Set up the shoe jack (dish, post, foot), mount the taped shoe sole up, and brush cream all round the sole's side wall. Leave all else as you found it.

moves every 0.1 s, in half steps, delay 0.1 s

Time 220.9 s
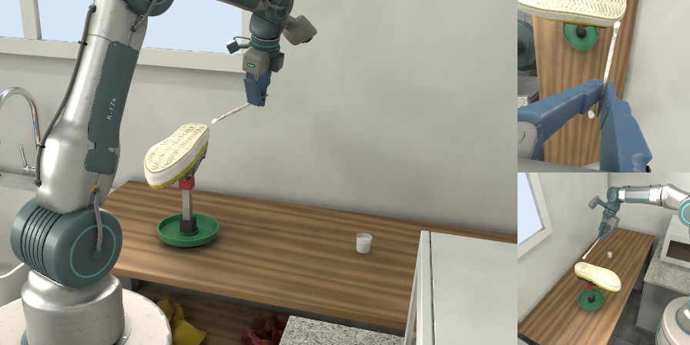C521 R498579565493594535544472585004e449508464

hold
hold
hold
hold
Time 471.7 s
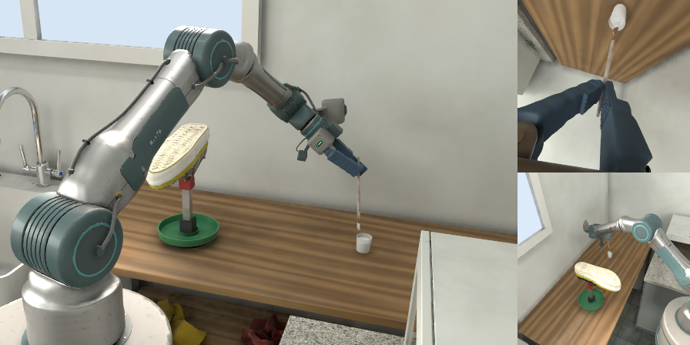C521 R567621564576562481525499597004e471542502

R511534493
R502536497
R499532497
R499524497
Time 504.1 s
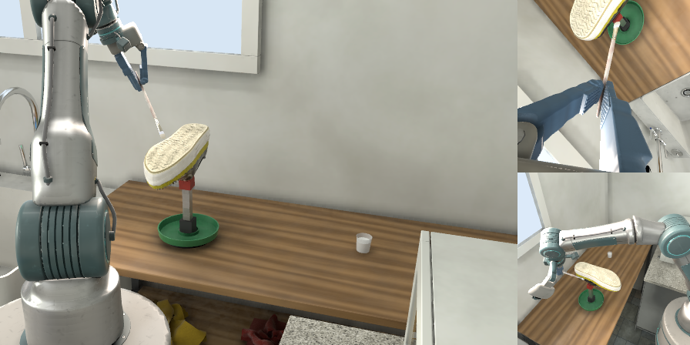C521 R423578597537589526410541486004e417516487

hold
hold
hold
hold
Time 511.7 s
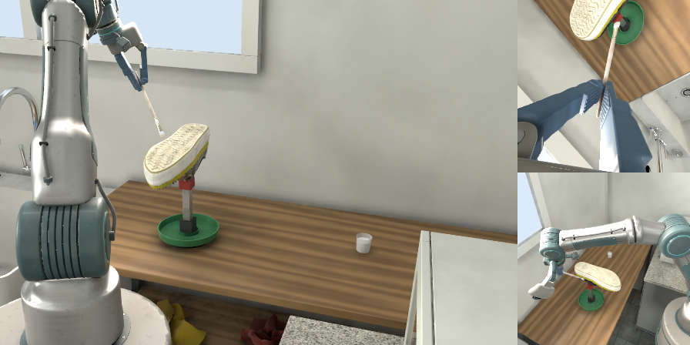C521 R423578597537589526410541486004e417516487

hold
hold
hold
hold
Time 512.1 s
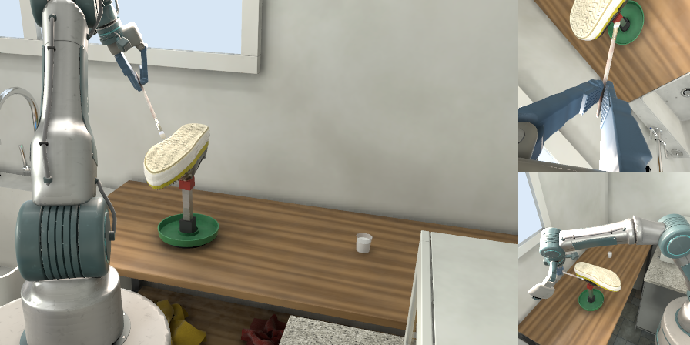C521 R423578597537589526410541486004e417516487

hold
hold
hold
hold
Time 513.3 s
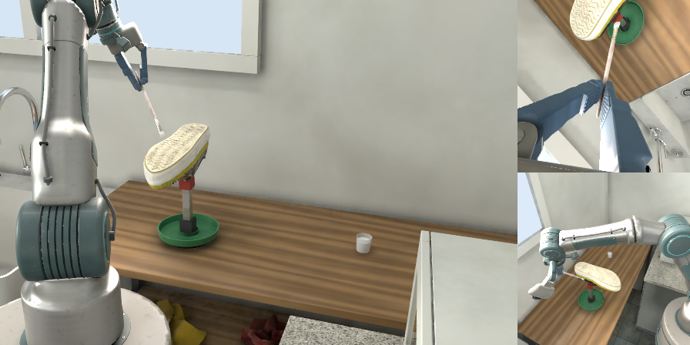C521 R423578597537589526410541486004e417516487

hold
hold
hold
hold
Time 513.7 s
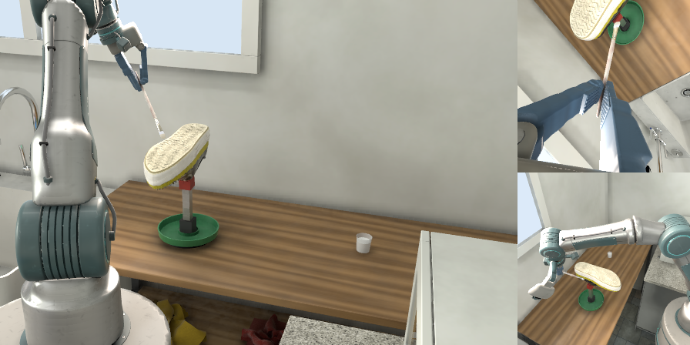C521 R423578597537589526410541486004e417516487

hold
hold
hold
hold
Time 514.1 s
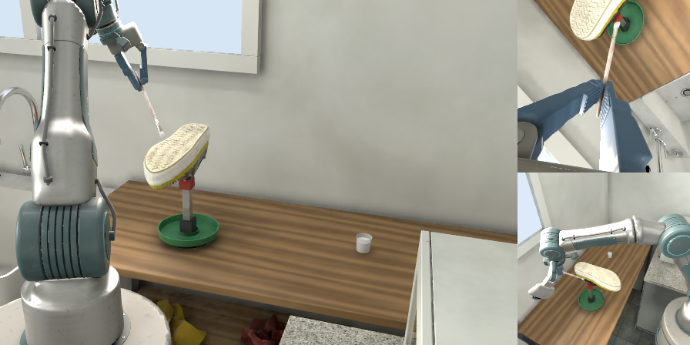C521 R423578597537589526410541486004e417516487

hold
hold
hold
hold
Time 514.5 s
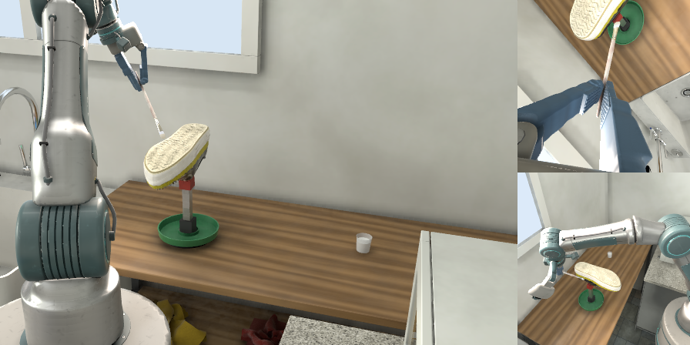C521 R423578597537589526410541486004e417516487

hold
hold
hold
hold
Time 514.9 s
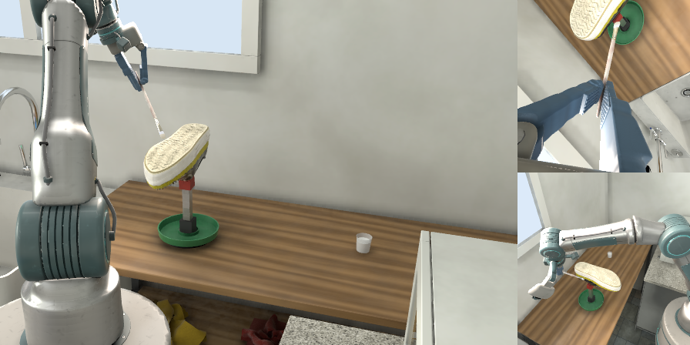C521 R423578597537589526410541486004e417516487

hold
hold
hold
hold
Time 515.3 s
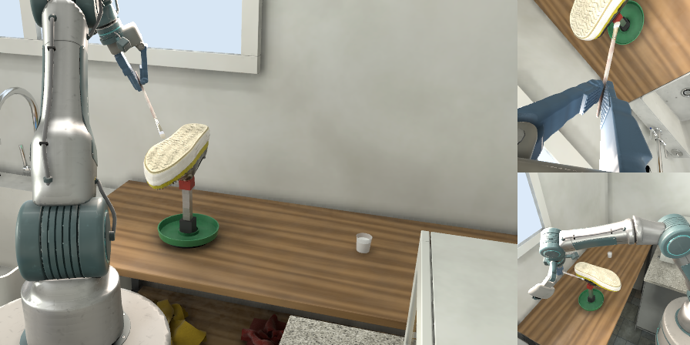C521 R423578597537589526410541486004e417516487

hold
hold
hold
hold
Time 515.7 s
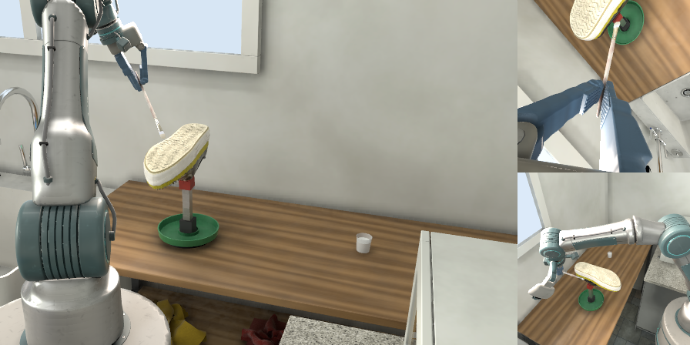C521 R423578597537589526410541486004e417516487

hold
hold
hold
hold
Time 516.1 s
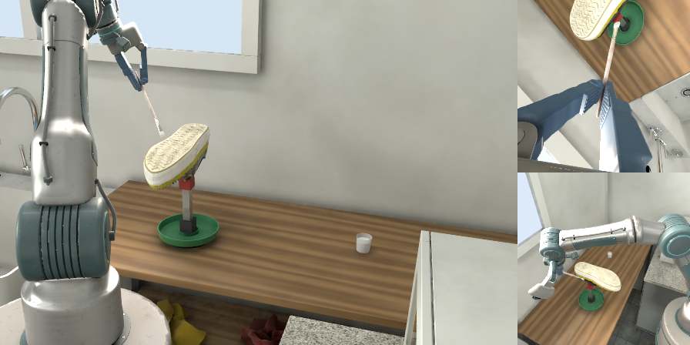C521 R423578597537589526410541486004e417516487

hold
hold
hold
hold
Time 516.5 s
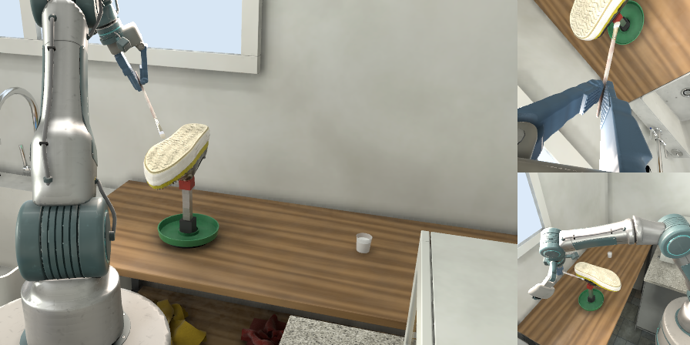C521 R423578597537589526410541486004e417516487

hold
hold
hold
hold
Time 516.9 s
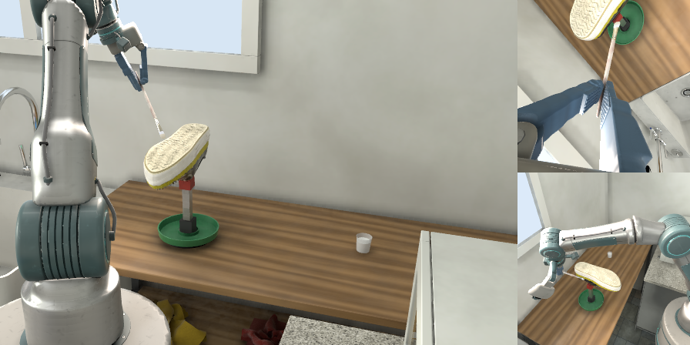C521 R423578597537589526410541486004e417516487

hold
hold
hold
hold
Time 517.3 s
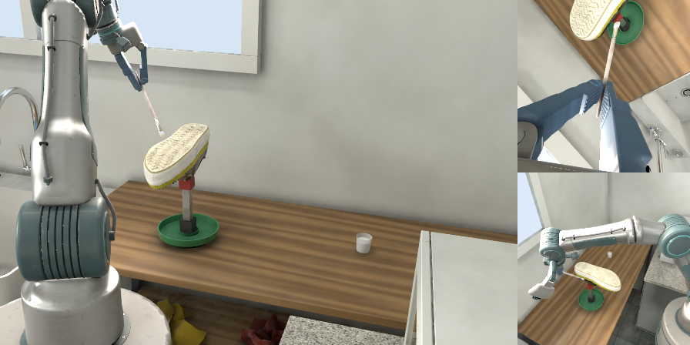C521 R423578597537589526410541486004e417516487

hold
hold
hold
hold
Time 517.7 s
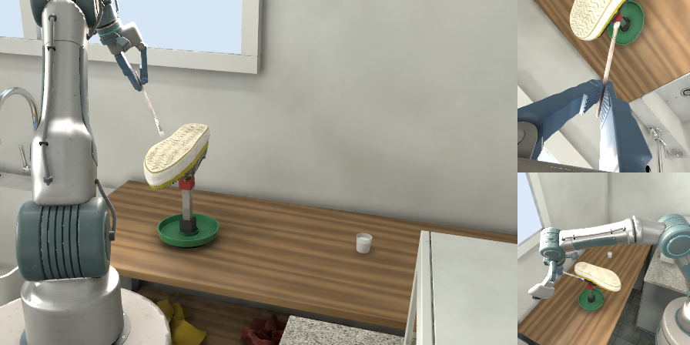C521 R423578597537589526410541486004e417516487

hold
hold
hold
hold
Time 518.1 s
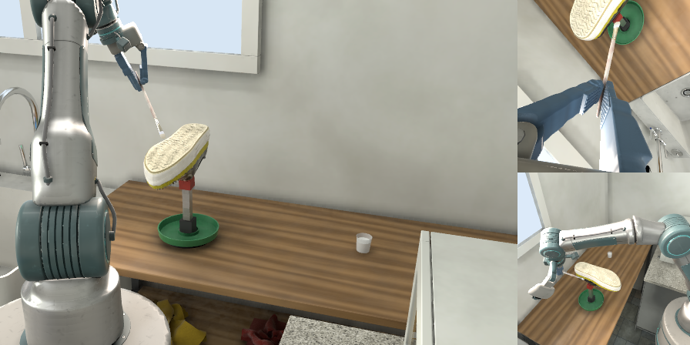C521 R423578597537589526410541486004e417516487

hold
hold
hold
hold
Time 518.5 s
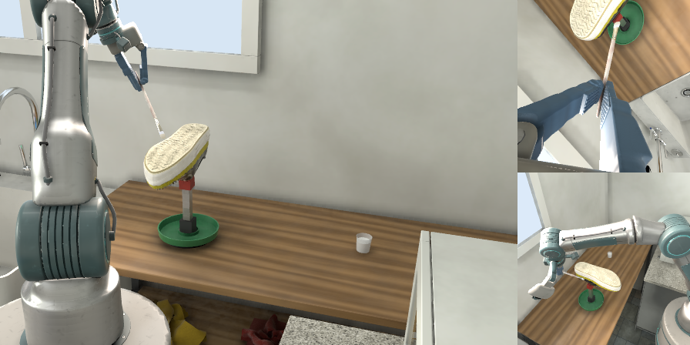C521 R423578597537589526410541486004e417516487

hold
hold
hold
hold
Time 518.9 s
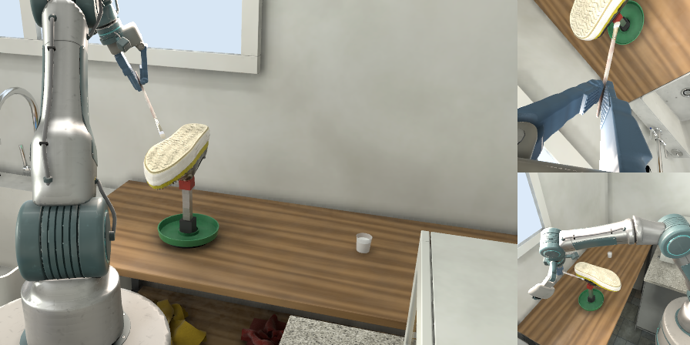C521 R423578597537589526410541486004e417516487

hold
hold
hold
hold
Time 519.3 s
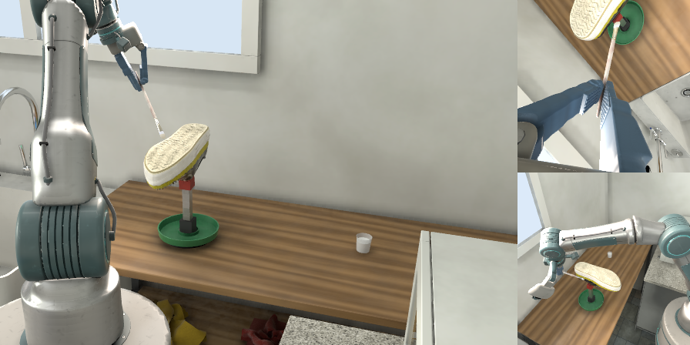C521 R423578597537589526410541486004e417516487

hold
hold
hold
hold
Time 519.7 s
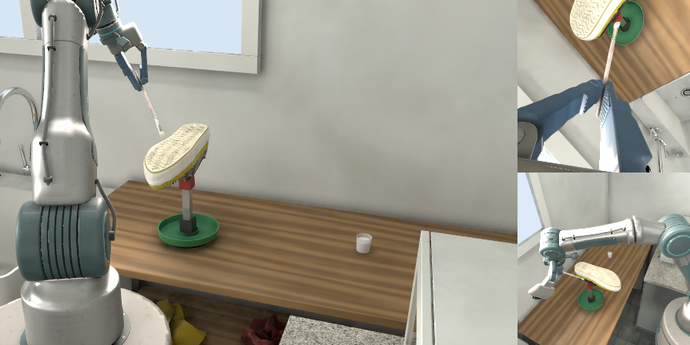C521 R423578597537589526410541486004e417516487

hold
hold
hold
hold
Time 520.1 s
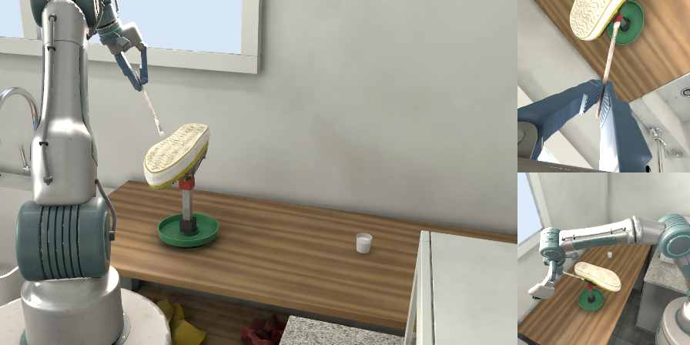C521 R423578597537589526410541486004e417516487

hold
hold
hold
hold
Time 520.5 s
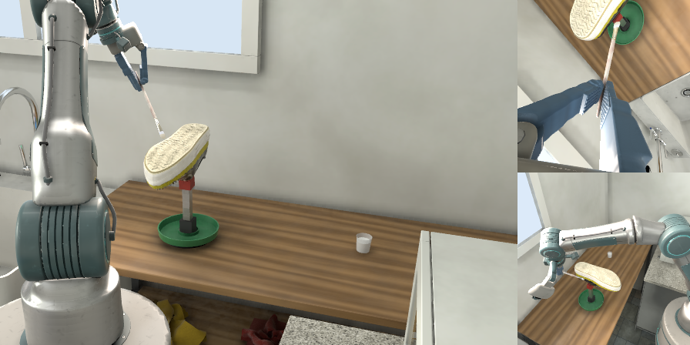C521 R423578597537589526410541486004e417516487

hold
hold
hold
hold
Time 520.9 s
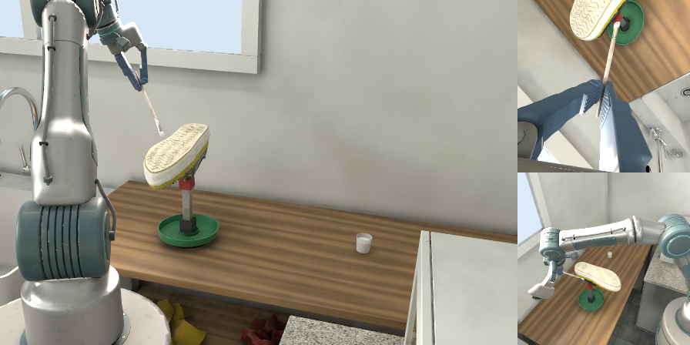C521 R423578597537589526410541486004e417516487

hold
hold
hold
hold
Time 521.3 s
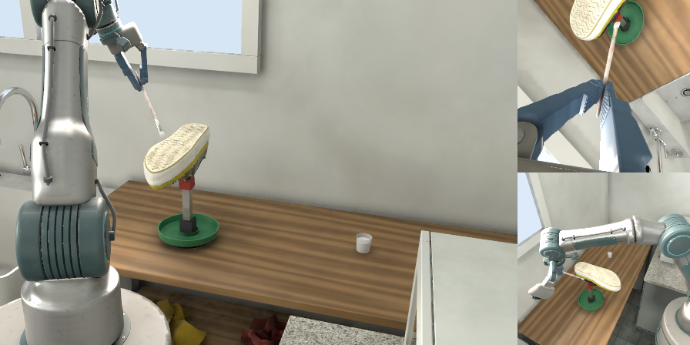C521 R423578597537589526410541486004e417516487

hold
hold
hold
hold
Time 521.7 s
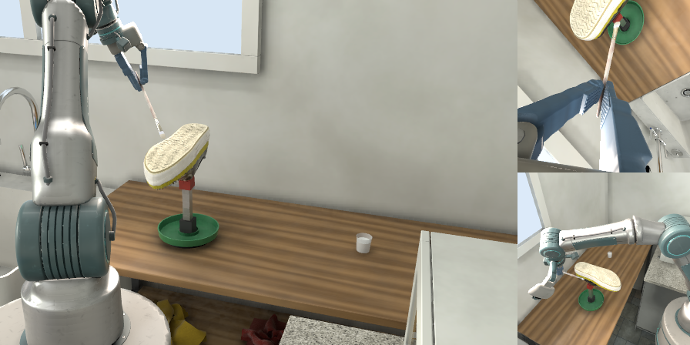C521 R423578597537589526410541486004e417516487

hold
hold
hold
hold
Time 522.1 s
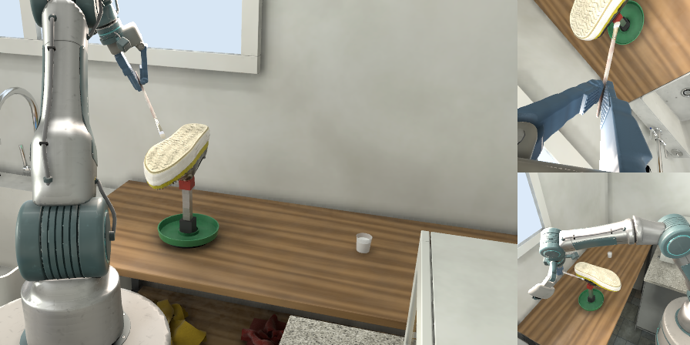C521 R423578597537589526410541486004e417516487

hold
hold
hold
hold
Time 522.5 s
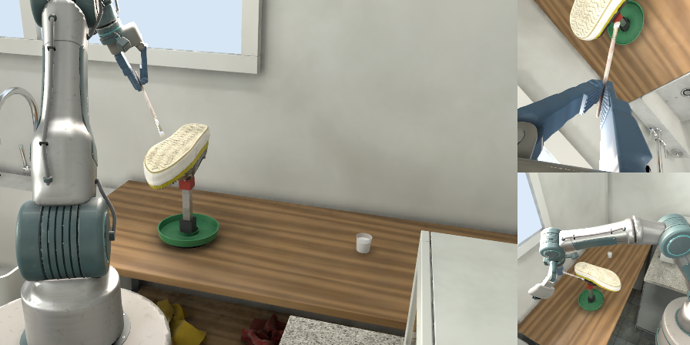C521 R423578597537589526410541486004e417516487

hold
hold
hold
hold
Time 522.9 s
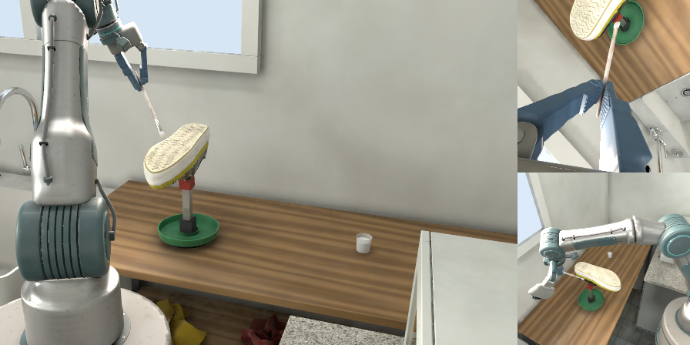C521 R423578597537589526410541486004e417516487

hold
hold
hold
hold
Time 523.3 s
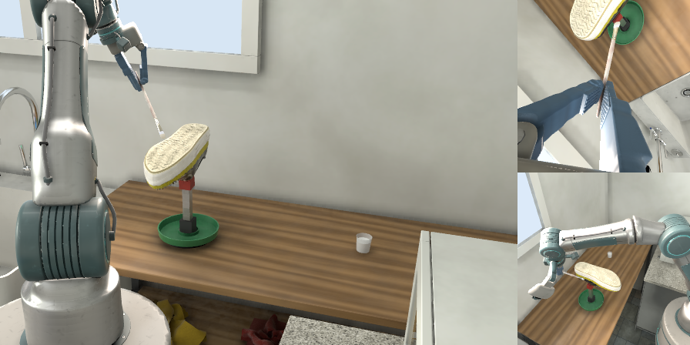C521 R423578597537589526410541486004e417516487

hold
hold
hold
hold
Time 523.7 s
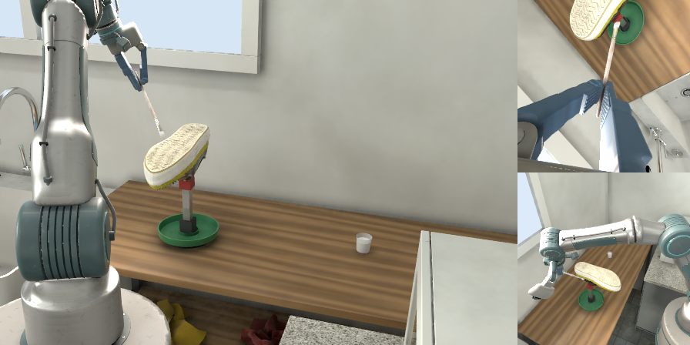C521 R423578597537589526410541486004e417516487

hold
hold
hold
hold
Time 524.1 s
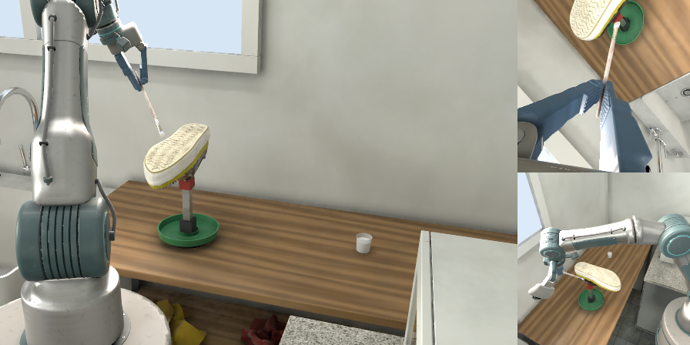C521 R423578597537589526410541486004e417516487

hold
hold
hold
hold
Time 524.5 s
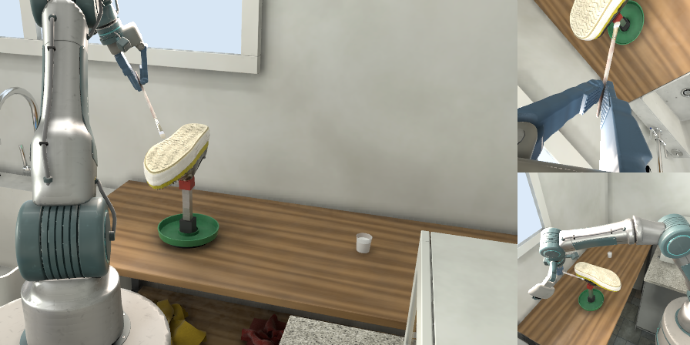C521 R423578597537589526410541486004e417516487

hold
hold
hold
hold
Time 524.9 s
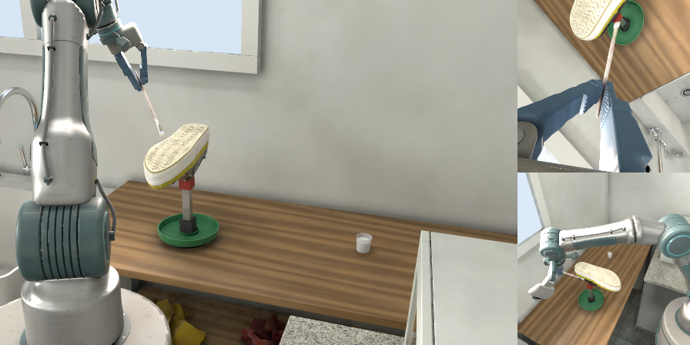C521 R423578597537589526410541486004e417516487

hold
hold
hold
hold
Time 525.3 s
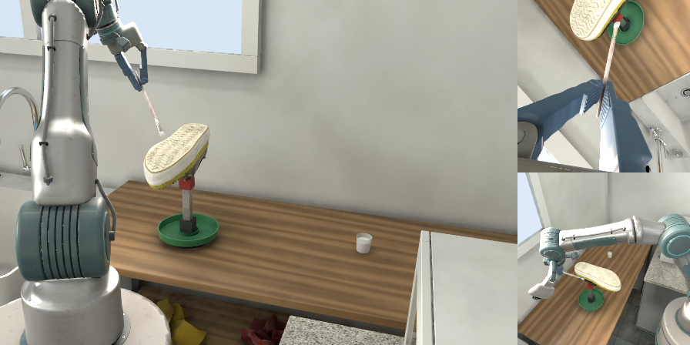C521 R423578597537589526410541486004e417516487

hold
hold
hold
hold
